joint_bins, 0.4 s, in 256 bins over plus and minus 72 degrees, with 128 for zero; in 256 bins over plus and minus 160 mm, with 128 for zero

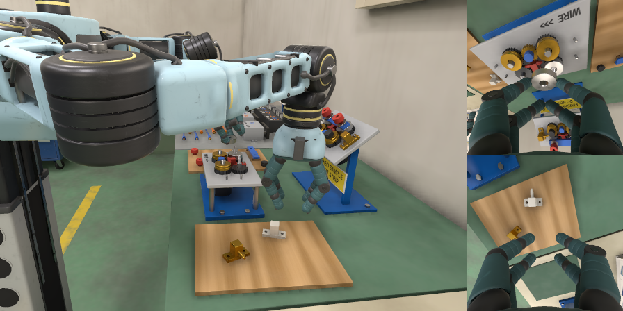R joints 81 58 -78 97 86 -94 59, 496 -290 136, 1 1 -100, 94 -35 1, 31, tips 19 -23 131, 19 24 131, -19 23 131, -19 -23 131. L joints 91 29 -88 119 69 -84 -19, 441 14 168, 39 -13 -91, 34 94 1, 34, tips 18 23 131, 19 -27 131, -19 -7 126, -19 8 126. Torso joints 725. Base. Camera 308 -759 392, 16 93 -34, 99 -16 3

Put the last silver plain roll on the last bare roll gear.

128 128 128 128 128 128 128 70 128 128 128 128 128 128 128 128 128 128 128 128 124 117 127 114 128 137 108 43 128 128 128 128 128 128 128 128 128 128 128 128 128 128 128 128
